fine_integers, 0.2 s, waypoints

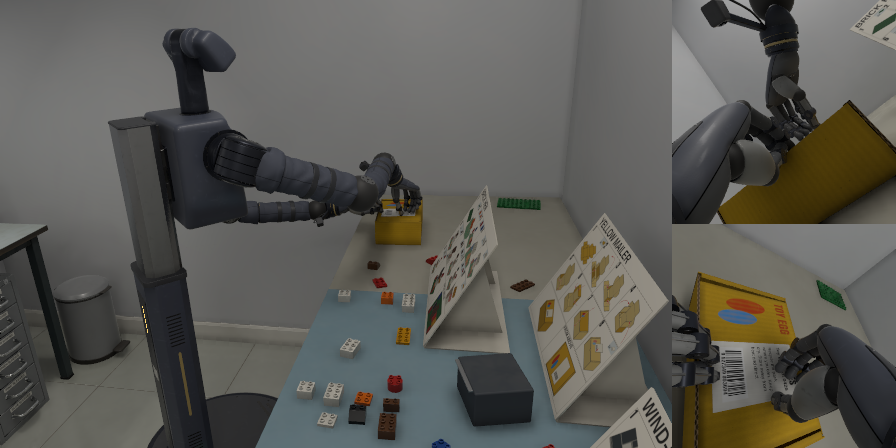R 708 -17 98, 6 1 -100, 97 24 6, 21, tips 10 29 124, 21 65 125, 4 65 125, -12 66 122, -28 67 109. L 656 59 78, 69 -56 -47, -28 39 -88, 0, tips 15 -59 114, 21 -62 126, 4 -58 125, -13 -54 122, -27 -54 109. Base. Camera -397 -1396 726, 48 80 -36, 84 -53 -5
70779,-1747,9789,19066,24427,744,2111,995,2894,12436,2107,6494,12491,386,6517,12540,-1226,6551,12183,-2750,6723,10936,65611,5876,7837,-8662,21648,-12288,0,1463,-5864,11417,2144,-6181,12618,394,-5834,12533,-1290,-5390,12152,-2718,-5425,10948,0,0,0

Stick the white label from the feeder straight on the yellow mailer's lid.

69690,-413,9170,19093,24481,717,2724,1602,2294,12532,2105,6507,12547,384,6522,12481,-1228,6547,12186,-2759,6783,10934,65784,5662,6215,-8774,21830,-12121,0,1564,-4213,12220,2055,-5271,12430,449,-5606,12462,-1288,-5796,12148,-2723,-6049,10951,-2,0,2
